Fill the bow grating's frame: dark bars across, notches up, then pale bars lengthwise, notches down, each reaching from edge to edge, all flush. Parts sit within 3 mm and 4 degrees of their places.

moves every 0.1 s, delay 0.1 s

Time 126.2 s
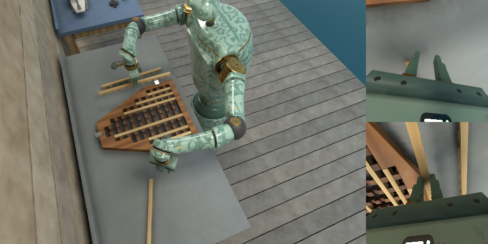C559 R442754457501600501465499594016e442715527 L482758337500600499595500469032e551701362

R531499459e519499459 L495500475500486500500
R531499459 L494500475499486500500
R531500460499499500500 L494500476499487500500
R528502463 L495502479500488500500
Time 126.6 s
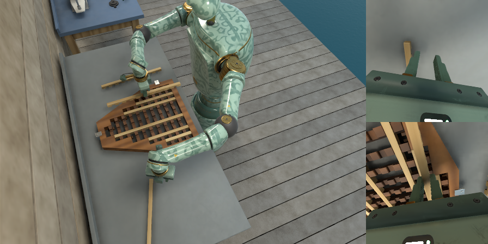C559 R456754439501600502464499593016e451714509 L480758326500600500600500490032e542700364

R524503468 L496503482500489500500
R517503478 L497504487499492500500
R510503487 L498503492499496500500
R504502495
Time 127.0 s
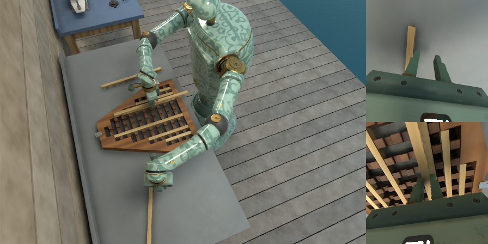C559 R463756428500600501464499593016e459714499 L478760320500600500600500503032e534702366

hold
L501499500
hold
hold
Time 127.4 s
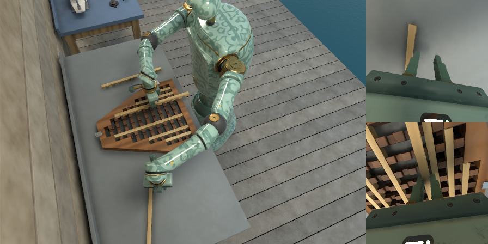C559 R463756428501600501464499593016e459714499 L478760320500600499600500503032e534702366

B502502500
B507505500
B511509500
B515512500
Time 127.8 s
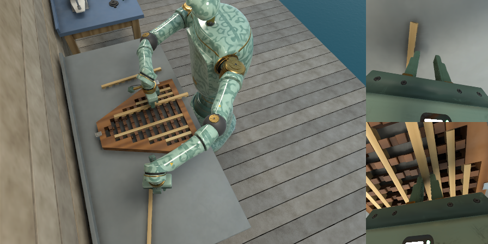C559 R462756425501600501464500593016e458714496 L477759317500600499600500503032e532702363

L500500500 B517514500
B519515500
R501499500 B519515500
B518514500
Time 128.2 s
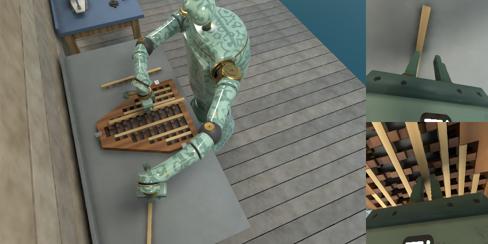C559 R457756416501600501464499593016e453714487 L471760308500600499600500503032e527702354

B516512500
B513510500
B509507500
B504504500
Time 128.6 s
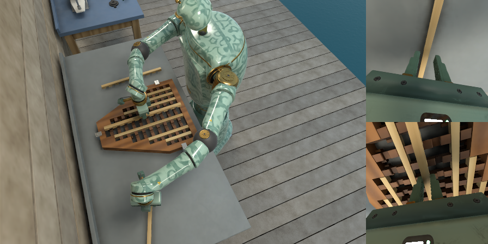C559 R453756410501600501464499593016e449714480 L467760301501600499600500503032e523702348

hold
hold
hold
hold
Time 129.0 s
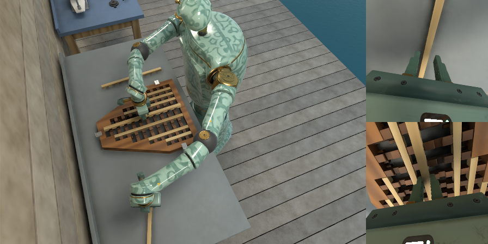C559 R453756409501600501464499593016e449714480 L468760301500600499600500503032e523702348

hold
hold
R501505501 L501501501
R501510501 L501504501
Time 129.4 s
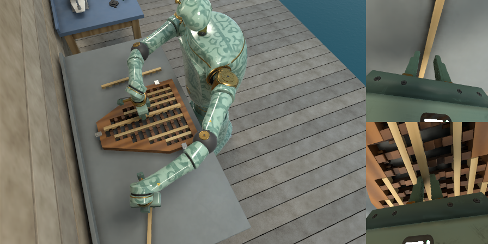C559 R453757409501600501464499593016e449715480 L468760301500600499600500503032e524702348

R500509501 L501507500
R500506501 L502509500
R501505500500500499500 L502510501
R500504500 L501510501
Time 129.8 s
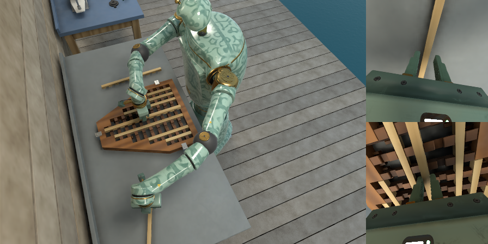C559 R453761410501600501464500593016e449717480 L468764301500600499600500503032e524704347

R499502500 L500510500499499500500
R497500499 L500510500
R498501500500500501500 L500508501500500500500
R499503500499500502500 L500506501
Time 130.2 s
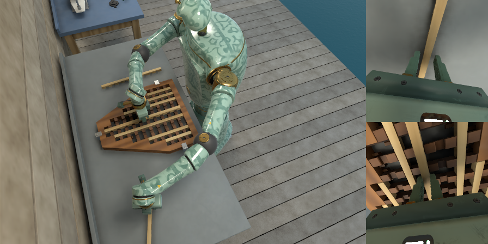C559 R452762409501600501464499593016e449718480 L468769301501600499600500503032e524706347

R500504500 L500504501
R500504501
R501506501
R501507501
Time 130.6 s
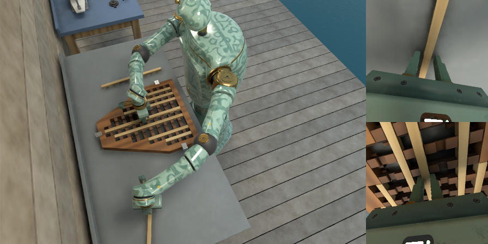C559 R452764409500600500464500593016e449720481 L468770301501600499600500503032e524706347

R501507501
R500506501
hold
hold
